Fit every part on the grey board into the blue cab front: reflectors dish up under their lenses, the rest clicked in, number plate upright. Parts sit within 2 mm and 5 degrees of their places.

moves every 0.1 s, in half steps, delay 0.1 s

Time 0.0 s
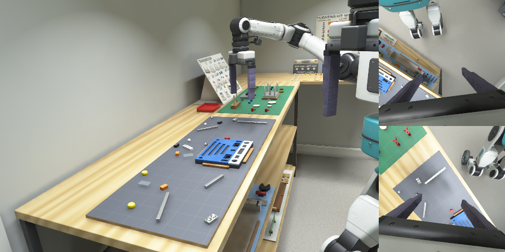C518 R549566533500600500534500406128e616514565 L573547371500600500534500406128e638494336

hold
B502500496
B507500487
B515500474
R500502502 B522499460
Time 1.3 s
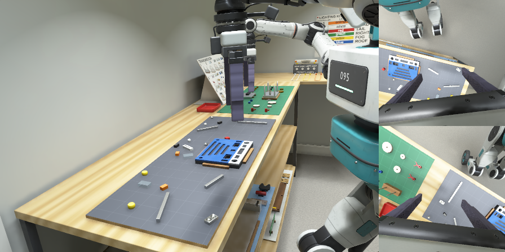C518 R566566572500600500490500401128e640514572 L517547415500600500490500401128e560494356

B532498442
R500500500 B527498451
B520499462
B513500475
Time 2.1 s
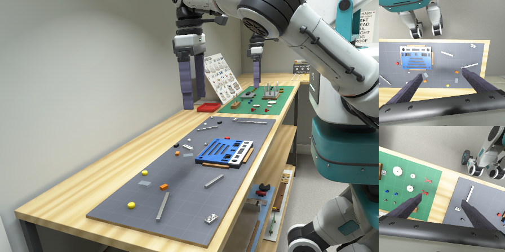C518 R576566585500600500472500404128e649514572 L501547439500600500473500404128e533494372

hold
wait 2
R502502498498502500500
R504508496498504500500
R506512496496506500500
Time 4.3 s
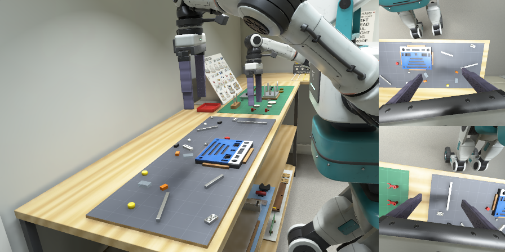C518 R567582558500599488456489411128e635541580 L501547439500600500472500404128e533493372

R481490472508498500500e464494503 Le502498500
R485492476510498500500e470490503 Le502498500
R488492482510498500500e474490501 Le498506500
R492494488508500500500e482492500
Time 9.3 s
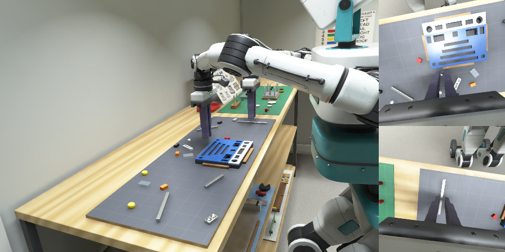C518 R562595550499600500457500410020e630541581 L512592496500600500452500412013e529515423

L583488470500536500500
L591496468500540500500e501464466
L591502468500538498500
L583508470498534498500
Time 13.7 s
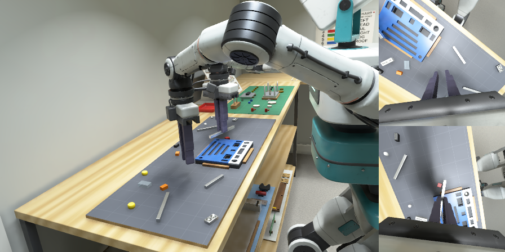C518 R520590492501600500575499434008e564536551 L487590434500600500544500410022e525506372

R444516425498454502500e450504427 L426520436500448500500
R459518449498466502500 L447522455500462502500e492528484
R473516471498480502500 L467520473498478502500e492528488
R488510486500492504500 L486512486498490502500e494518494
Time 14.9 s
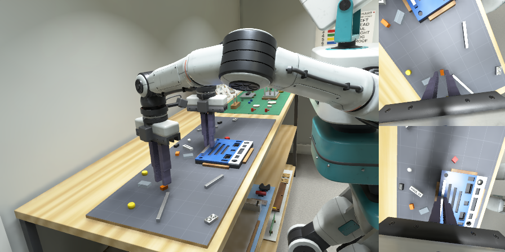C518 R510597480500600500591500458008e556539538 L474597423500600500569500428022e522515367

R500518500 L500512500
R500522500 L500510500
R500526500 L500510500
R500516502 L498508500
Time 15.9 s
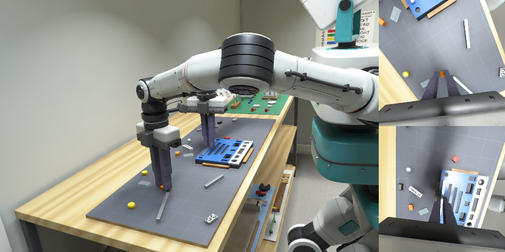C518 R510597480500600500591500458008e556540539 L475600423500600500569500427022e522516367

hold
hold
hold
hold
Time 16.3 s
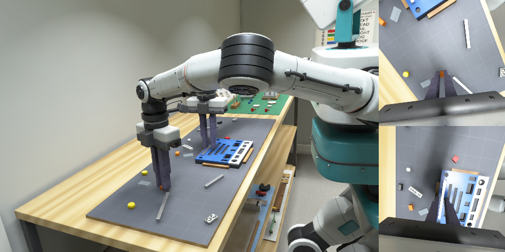C518 R510598480500600500591500458015e556540539 L475600423500600500569500427011e522516367

hold
hold
R500476500500500500540 L500476500
R500456504500500500540 L502456502500502500500
R496466518500506500540 L518456512500514500500
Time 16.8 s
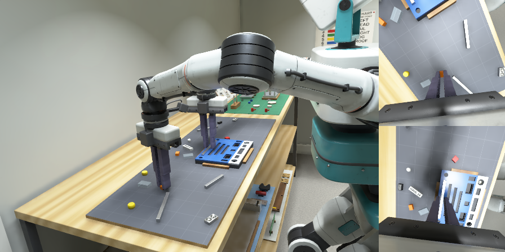C518 R510596480500600500591500458015e556539538 L475599423500600500569500427011e522515367

R491488534500512500540 L539470523500530498500
R483498552500520500531 L563480540500548498500
R478500563500528500500 L583488552500562500500e506482506
R471500557500530500500 L592494558500568500500e504482512
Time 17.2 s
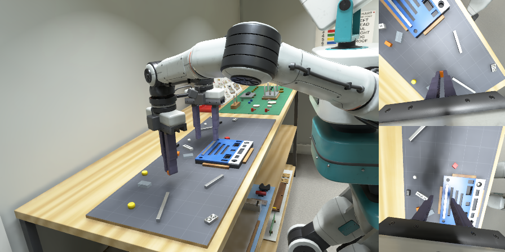C518 R508591487500600500587500450058e558537542 L483591429500600500551500414011e524512367

R465500541500530500500 L594498560500570498500e501488520
R458504519502532500500 L594502558500570498500e497494526
R454506501502530500500 L591506556500568498500e495496530
R454510487500526500500 L581510550500562498500e493498534
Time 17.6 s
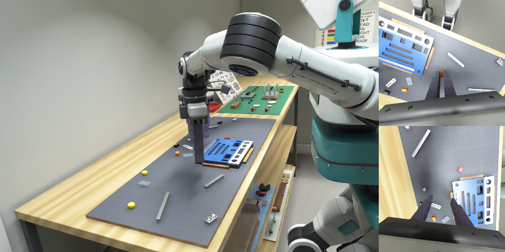C518 R501592496500600500572500431058e559537542 L503590442499600500501500400011e524509371

R460514481500524500500 L571512544502552498500e495500532
R472516483500516502500 L551514533502536498500
R482514488500510502500 L531512519500522498500
R490508494 L514506510500510498500
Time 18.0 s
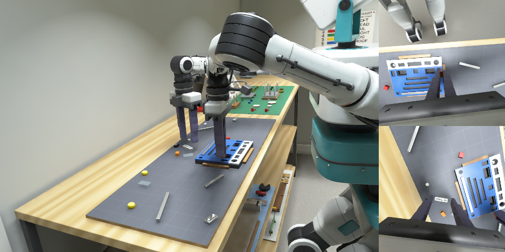C518 R492594492501600500559499420058e554538533 L518593451500600500462500408011e523508378

R496504498 L504502502
hold
hold
R502506500 L498508500
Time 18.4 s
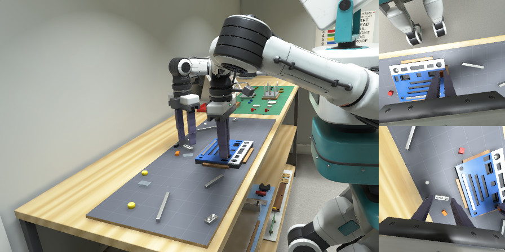C518 R491595492500600500558500418058e554538532 L520594452500600500458500409011e523509379

R502510500 L498516500500502502500
R500514500 L498518500
R500516500 L500516500
R500514500 L500522500
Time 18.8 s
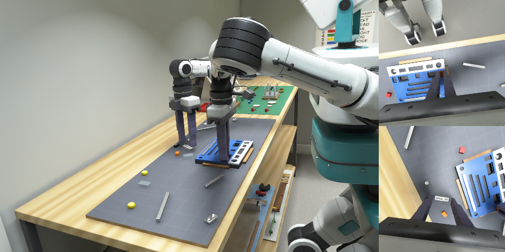C518 R491598492500600500558500418058e554540533 L520597452500600500457500410011e522510380

R500512500 L500524500
R498510500 L500516500
R498508502 L500504500
L500502498
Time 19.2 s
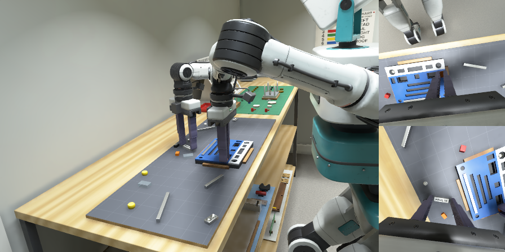C518 R491600492500600500558500418058e554541533 L520597452499600500457500410011e522511380

R500500500 L500500500
hold
hold
R500500500500500502460 L500500500500500500510
R500500500500500500460 L500500500500500500507
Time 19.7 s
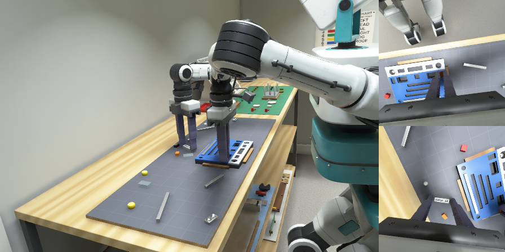C518 R491600492500600500558500418058e554541533 L520597452500600500457500410011e522511380

R500502500500500500460
hold
R500500500500500500460
R500500500500500500490
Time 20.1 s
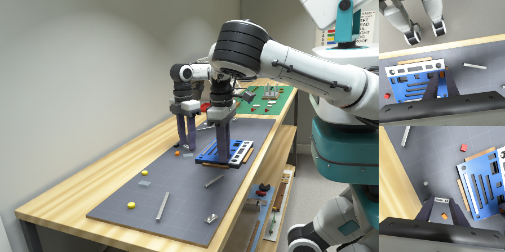C518 R491600492500600500558500418047e554541533 L520597452500600500457500410021e522511380

R500500500500500500490
R500500500500500500490
hold
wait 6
R500478500e500480498 L500478500500500500508
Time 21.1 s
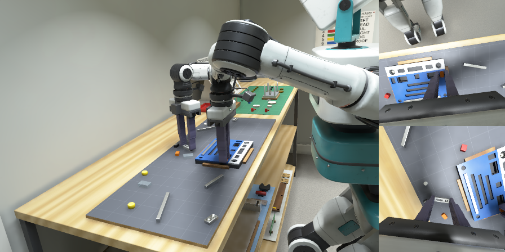C518 R491600492500600500558500418047e554541533 L520597452500600500457500410018e522511380

R502456500500498500500 L500458496500498500500e510480490
R512454494500484500500 L498462482500490500500e511476478
R526468485500466500500 L491478462500480500500
R543482477502444500500 L484494434500468498500
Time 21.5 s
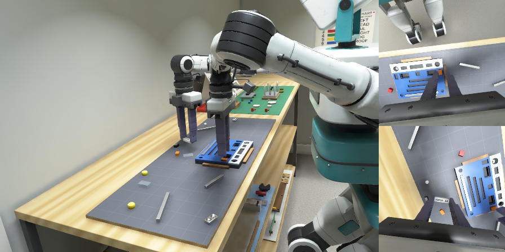C518 R494592490500600500568500427047e555535534 L519590448499600500464500407026e524507375

R555488469502424500500 L480498414500458500500
R561494466500416498500 L478500405500452500500e528504411
R563500466500416498500 L478500405500452500500e532506415
R563500464500418498500 L478500405498452500500e534512419
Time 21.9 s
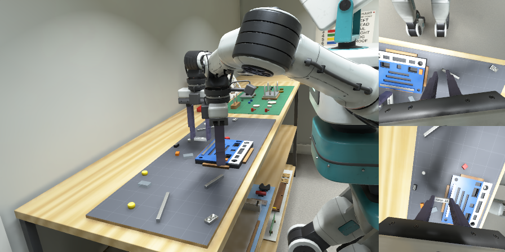C518 R507590483499600500598501479047e557536539 L514590428500600501498501400026e530508355

R561500464500416498500 L478500405498452500500e538516423
R561502466500416498500 L478500407500452498500e542520425
R561502466500416498500 L476500407498452498500
R561502464500416498500 L476504405498452500500
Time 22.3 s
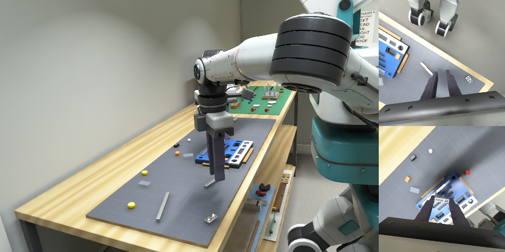C518 R521591476499600500591501542047e557537540 L509590407500600501535501406026e539513338

R561504464500418498500 L478508407498454500500e540550437
R555508469500426498500 L480514414498458500500
R547512475500436498500 L482518428498464500500
R534514483500454500500 L487518450498474500500
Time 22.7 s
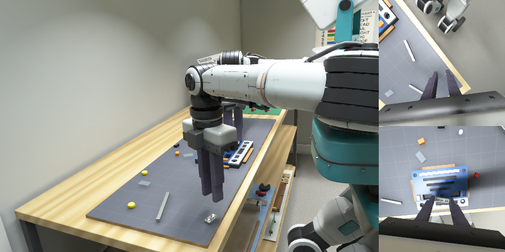C518 R532592470500600500558500581047e557538539 L505592390500600501560501420026e546522328

R520512489500472500500 L491518468498484500500
R510506496 L496512484
R502502498
hold
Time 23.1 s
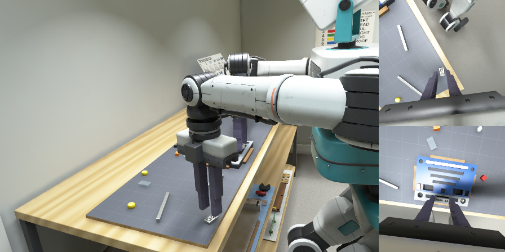C518 R536594468500600500543500590047e556540538 L504595384500600500568500427026e550526324

R500500500500500500500
R500502500
R500508502 L500506500
R498514502 L500512500
R498516500500498500500 L500514500
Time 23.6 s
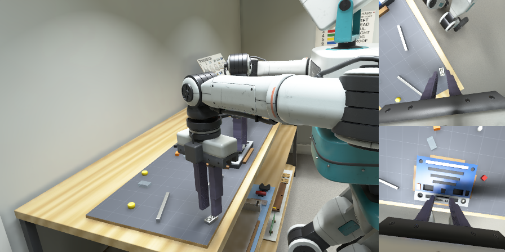C518 R536595468500600500543500590047e556540539 L504596384500600500568500427026e550526325

R500516500 L500514500
R500520500 L502516500
R500526500 L500514500
R500518500 L498510500
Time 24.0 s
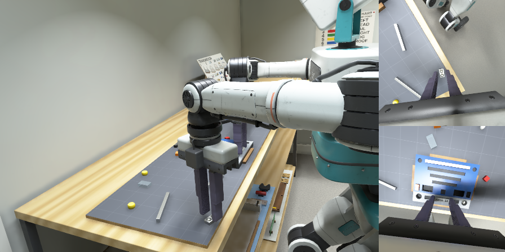C518 R535597468499600500542500591047e557542539 L504599384500600500568500427026e549527324

R500504500 L498508500
R500502500
hold
hold
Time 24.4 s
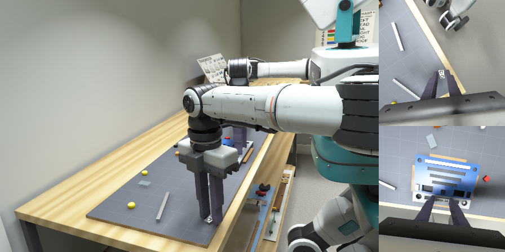C518 R535597468499600500542500591047e556542539 L504601384500600500568500427026e549527324

hold
R500502500498500500510 L500500500500500500474
R500502500498500500507
hold
hold
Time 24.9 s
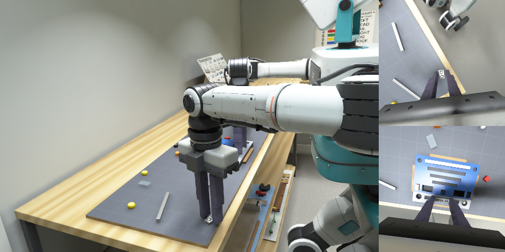C518 R535597468499600500542501591047e557542539 L504600384500600500568500427022e549527324

hold
hold
hold
hold
R500476500 L500476500
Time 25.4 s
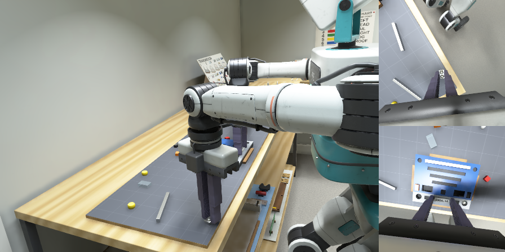C518 R535597468500600499542501591054e557542539 L504600384500600500568500427015e549527324

R498456502500504500500e500468498 L500456504
R482462510502516500500 L507456526500496500500
R463482523500532498500 L513468552500492500500
R437494536500552498500 L520478586498488500500
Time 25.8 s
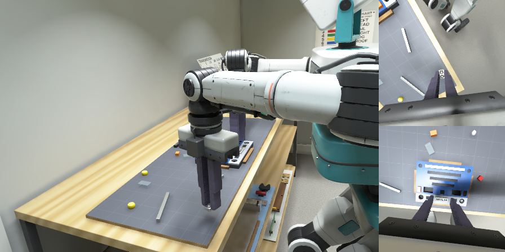C518 R533591469500600500549500587054e557538539 L505593388500600500569500428015e549525325

R419498548500570500500 L529484613500484500500
R409500552500578502500 L533492625502482500500e442448584
R407502554500578502500 L533498625502482500500e446450593
R409500552500578502500 L533500625502482500500e451458601
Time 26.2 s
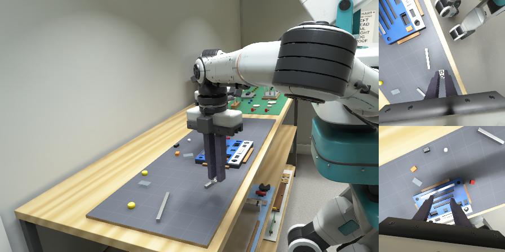C518 R512590481501600499590500543054e557537540 L512590416499600499579500438015e534512345

R407500552502578502500 L531502627504480500500e457468607
R407502552502578502500 L531504627504480500500e465472613
R409508550500576502500 L531506623502482500500e473478617
R419514548500570502500 L529510611502484500500
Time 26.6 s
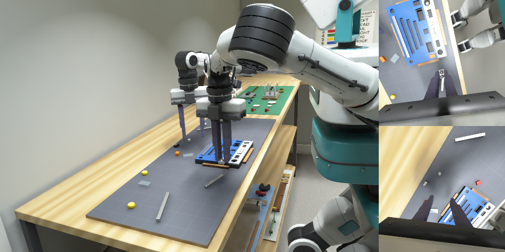C518 R495590491501600500600499492054e555536535 L518590440500600499586500449015e527506364

R431518540502560502500 L524514595504486500500
R449520527502542502500 L516516570504490500500
R468518515502526502500 L509514544502494500500
R484512506 L505508520502496500500
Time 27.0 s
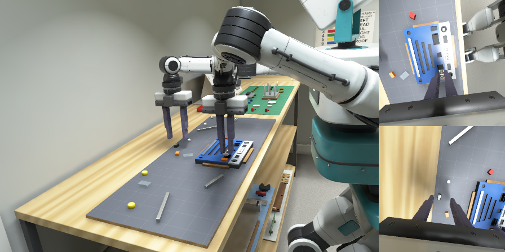C518 R482594499501600499589499454054e551536525 L523593458500600499590500457015e524505385

L500502506
R498500500500500502500
hold
R500502500500500502468 L500502500
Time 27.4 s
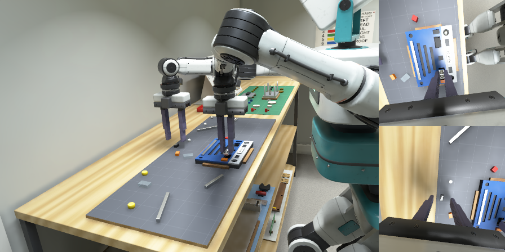C518 R480595499500600500588500452054e551537524 L523594460500600500591500458015e524506387

R500508500 L500508500
R498516500 L500516498500502500500
R498520500 L500516498
R500520500 L500512500
